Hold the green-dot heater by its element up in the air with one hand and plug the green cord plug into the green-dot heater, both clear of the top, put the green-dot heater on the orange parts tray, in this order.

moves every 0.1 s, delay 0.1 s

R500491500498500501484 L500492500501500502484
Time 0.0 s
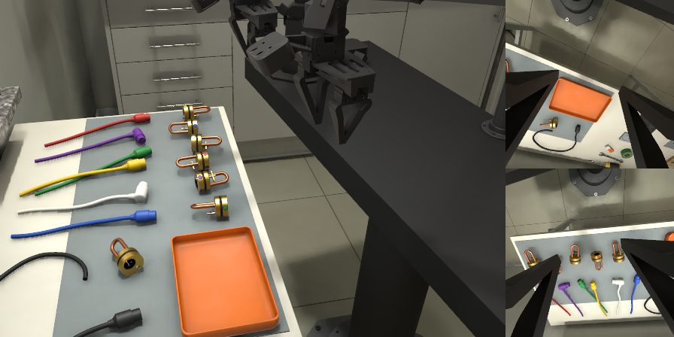C534 R504591468500600501535501406066 L531591404501600499535499406066

R497495500 L496494501502500503500
R492500500498499500500 L489497503505501503500
R482507500498498500500 L479504506508502504500
R471515500498497499500 L469512509512503505500
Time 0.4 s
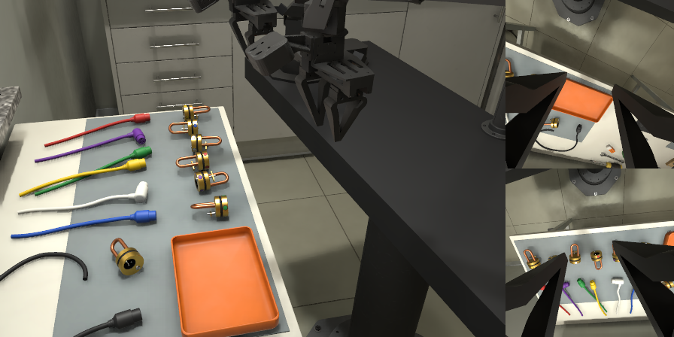C534 R503591468500600501536500407050 L530591404500600501534501406050

R459522500498496499500 L459520512515503506500
R450526499498495500500 L451525515519504506500
R443529499497495500500 L445528517521505507500
R440530499497495500500 L442529517522505507500
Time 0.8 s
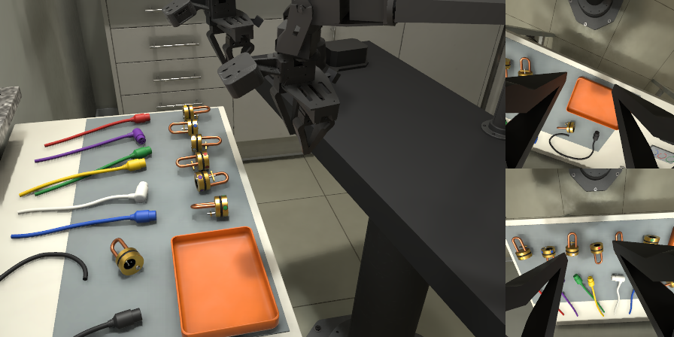C534 R492598468501600500541499409050 L519598408496599517529517406050

R438530498497495500500 L441529517522504507500
R438531499497494500500 L441528516522504507500
R438532499497494500500 L441528516522504507500
R437532500497494500500 L441528516522504507500
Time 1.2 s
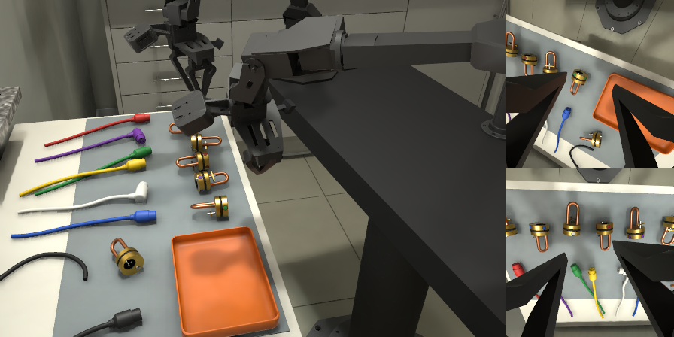C534 R474610468502600499548498412050 L502609413493592539522539411050

R438531501497495500500 L444526515521504507500
R439531502497495500500 L449524514520504506500
R443529502498495500500 L458518511516503505500
R447526501498495500500 L467511509513502504500
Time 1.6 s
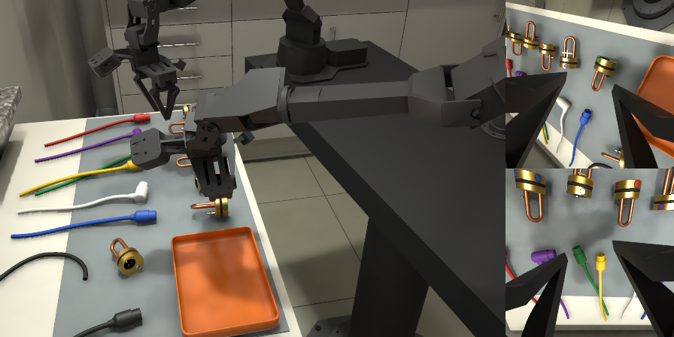C534 R456621469504600498554496416050 L486620418491581558514558420050

R456520501498496500500 L478504506
R467513500498497500500 L487498504505501503500
R478506500498498501500
hold
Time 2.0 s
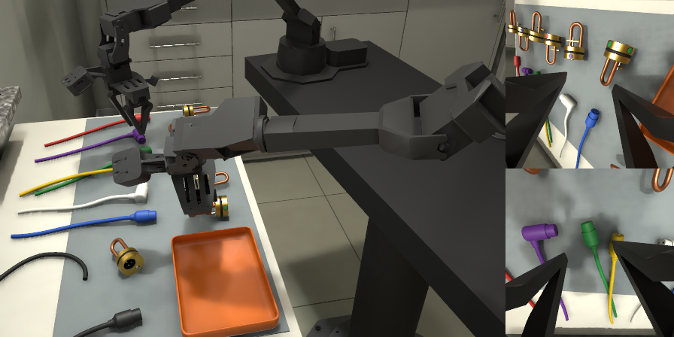C534 R443629470505600498557495418050 L480624419491576564513565425050

L496490501502500502500
hold
R496492498498500501484 L496490501502500502482
R497496497499500501500 L497495501
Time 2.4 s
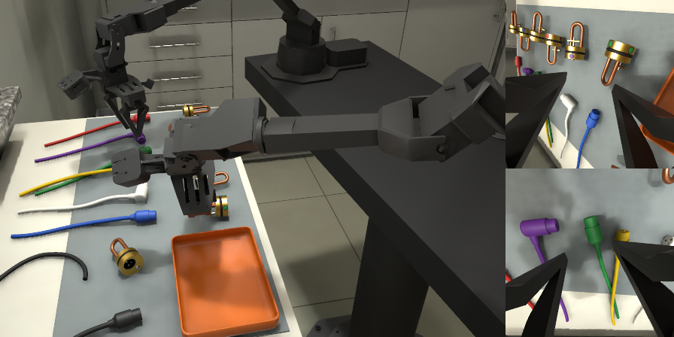C534 R442631470505600498558495419050 L480624420491576565512565425050

R499501497500499502500 L498501501501500502500
R501508495501499502500 L498510502
R503513493501499503500 L499519503500500503500
R504519493501499503500 L498525506500500504500
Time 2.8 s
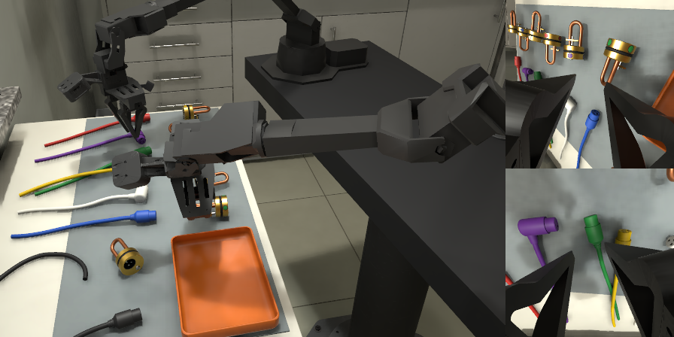C534 R442632470504600498558496419034 L480626420490575565512566425032

R504523494501499503500 L498527509501500504500
R503522495 L496524513501500504500
R502520497 L494517514501499504493
R501514498 L494510514
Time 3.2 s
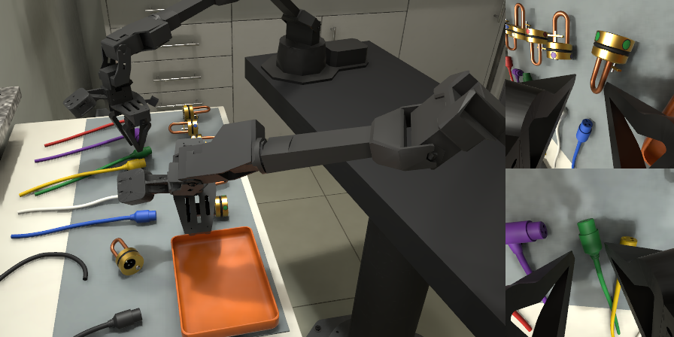C534 R443640469502600500559499419034 L479636422488575565510566425032

R501509498 L494503512
R500505498 L494498509
hold
R500499498
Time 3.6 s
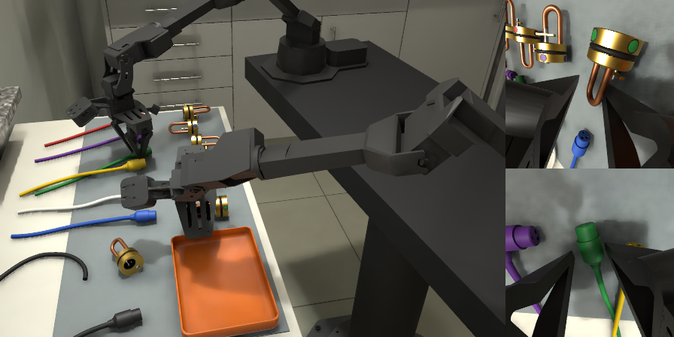C534 R443644469502600500559499419034 L479640424487575564509565425025

hold
R500497498500500501466 L495491503502500502475
hold
hold
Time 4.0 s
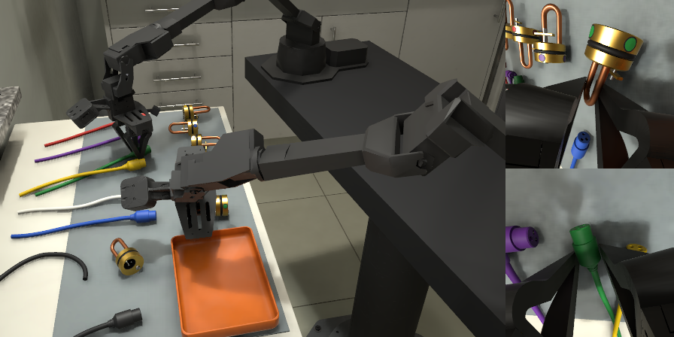C534 R443644469502600500559499419021 L479640424487575565509566425005

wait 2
R500490497498500501500 L496481502501500503500
R500480496497500502500 L494468503502501505500
R503476497 L496458503
R509474498 L499451503502501504500
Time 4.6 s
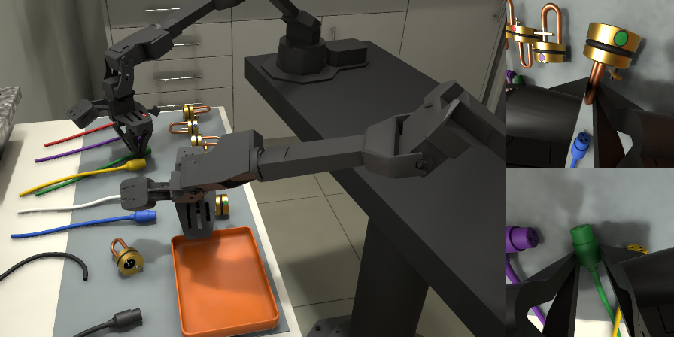C534 R443644469502600500559499419021 L479640425488575565510566425006

R515474500497500501500 L503440505
R521474501498500500500 L508428507502500506500
R523474501498500500500 L514424510
R522473501498500500500 L519426513
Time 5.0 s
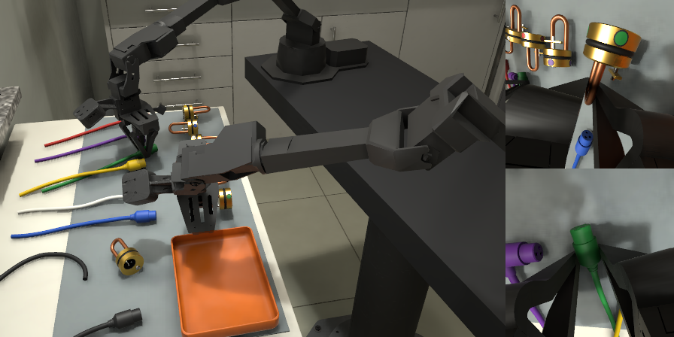C534 R447644471504600502559499419021 L481635425489576564511565425006

R518473499497500501500 L519434513
R512473498497500501500 L516443511
R506473496 L511452508
hold
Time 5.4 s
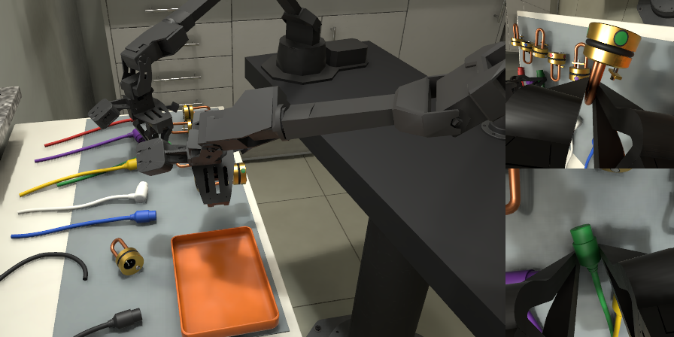C534 R454644473507600505559499419021 L487624428489576564510565425006

R500474494
hold
hold
R498476494497500502500 L497465503502498507500
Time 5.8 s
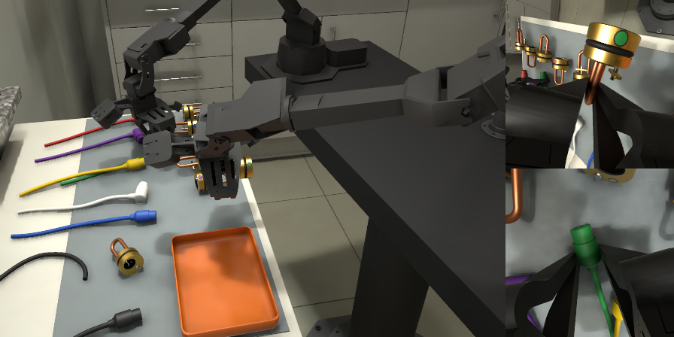C534 R455644473508600505559499419021 L489623428490576564510565425006

R498480497499501499500 L498463502502496508500
R500478498502501496500 L500459503501494511500
R502474500505502492500 L502454503500491514500
R507473503508502488500 L504449504499488517500
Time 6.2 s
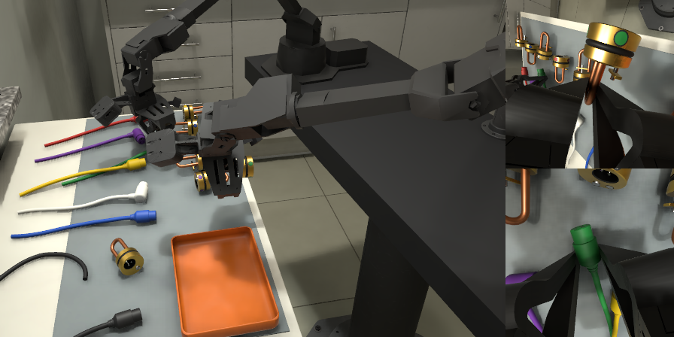C534 R456641473511599507559499419021 L490622428485576563511564424006

R512471507511503484500 L505446504499485520500
R517464510511502484500 L506444503498483522500
R523457513509501486500 L507443503498482522500
R527455516506501489500 L508443502498483522500
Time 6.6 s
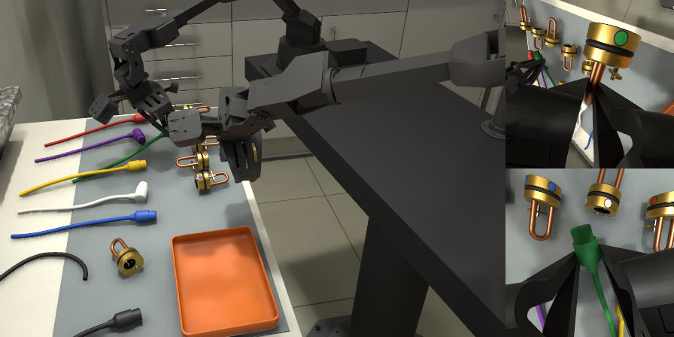C534 R460634476527594518557500418021 L492615428464576555514562423006

R529457517504501493500 L509445503498484521500
R528448516501501497500 L508447502499486520500
R526438512499500499500 L508449503499488519500
R521427507497500501500 L507452502499490518500
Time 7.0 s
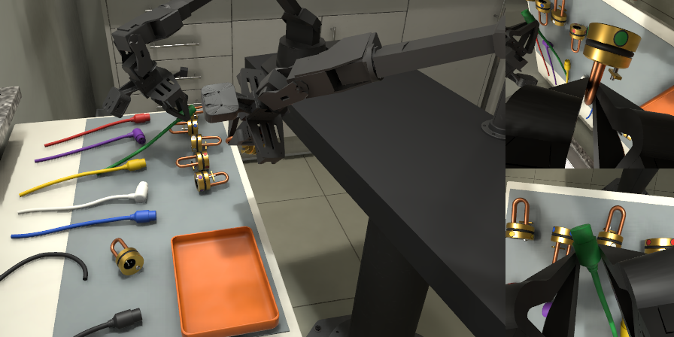C534 R469627482538589526556501417021 L494608428444571542519561423006

R515416501495500503500 L506454502499492517500
R511412496494501504500 L506456502499493516500
R509412492492503505500 L506457502499493515500
R510425488493507503500 L507457502499493515500
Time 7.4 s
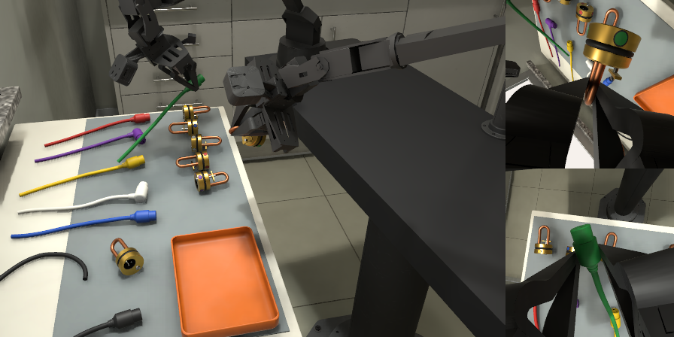C534 R474609483539588526555500417021 L496603428432566533522561424006

R512444484494511501500 L507456501499492515500
R514456481494516499500 L508455500498491516500
R516463479492520498500 L508453500498489517500
R517469477492522497500 L508454501497488518500
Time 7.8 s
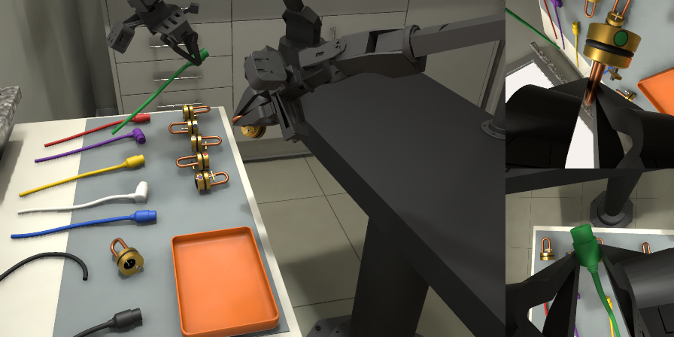C534 R477596478543589518543497410021 L498599429423559523524561424006

R517472476491523496500 L507457503496486519500
R518472475490524497500 L508458503496485520500
R520471474490524497500 L509456503496484521500
R520471475490524497500 L510456504496483521500
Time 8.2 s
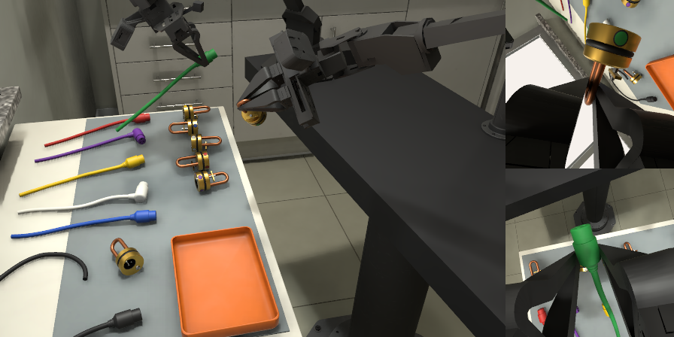C534 R482594471551586503518492402021 L500592429412547506527560425006

R521471475490523497500 L511458503495483520500
R521471475490523496500 L511461503495482520500
R520471476491524496500 L512462503495482519500
R520470476491524496500 L512463503496482519500
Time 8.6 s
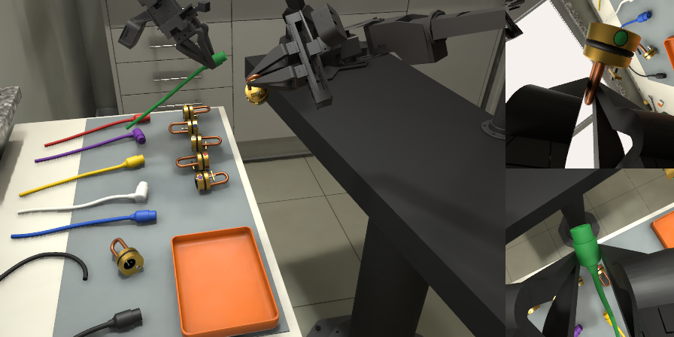C534 R487592463554583485491487401021 L503582429405529486529561426006

R519470476491524497500 L513463502496482519500
R519470476490524497500 L513463502496482519500
R519470476490524497500 L514463501496482520500
R519470476490524497500 L514463501496482519500
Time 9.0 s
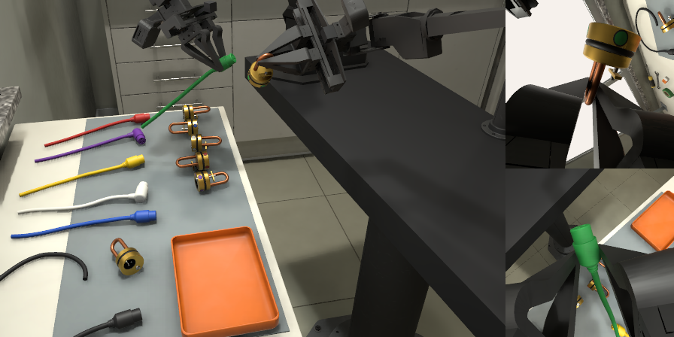C534 R492590455553578467465485408021 L507573429406510467532562429006

R519470476490525496500 L515463501496482519500
R519469476490524496500 L514465502497482518500
R520467476491523496500 L514468502497484517500
R520465478491520497500 L512473502498487514500
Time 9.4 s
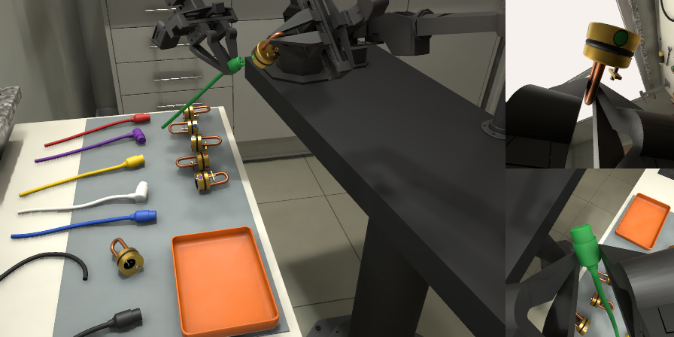C534 R496589447546573450440484421021 L511565429414492449534565432006

R521463480492517498500 L509477501498490511500
R518461483492512500500 L506482501499494508500
R515459486492508502500 L504486500
R511461491
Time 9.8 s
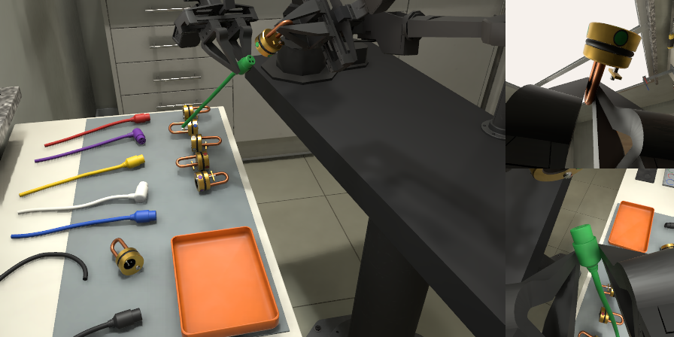C534 R500585441540570441427485433021 L513561429421483441535566434006

L502490500501499503500
L502490500
R502468500
hold
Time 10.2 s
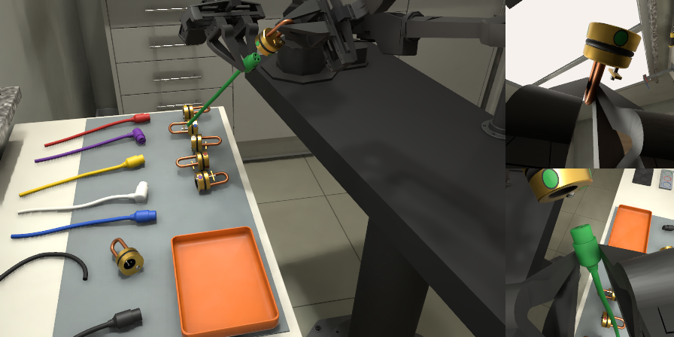C534 R503583439538570439425484435021 L514561429422482440535566434006

R501472500494499502500
R500477499496496500500
R501477499497493499500
R502476498498492498500
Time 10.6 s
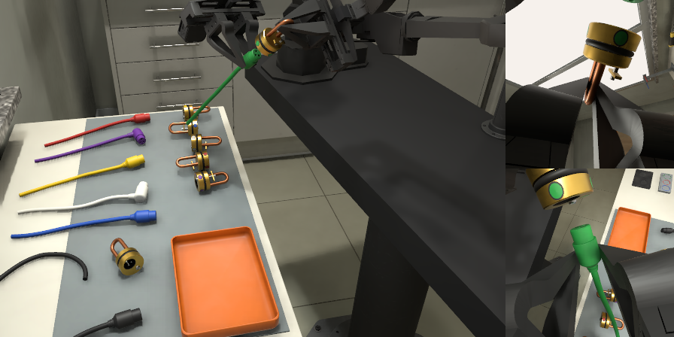C534 R503581439539569439427483434021 L514561429422482440535566434006

R503481497498493499500
R505482496498494500500
R504485496
hold
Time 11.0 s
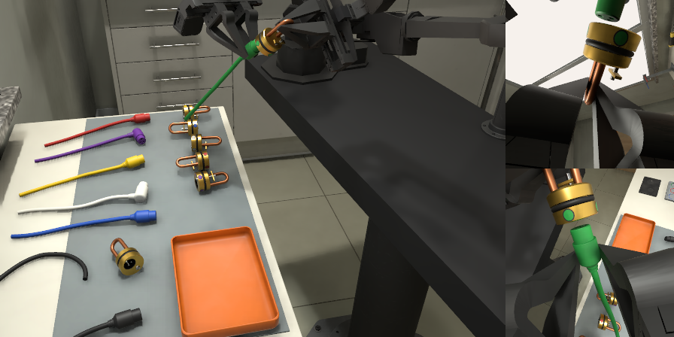C534 R504577438544569442431484429021 L514561429422482440535566434006

R503491497
hold
hold
R503492499499500499500
R504492499499499499500
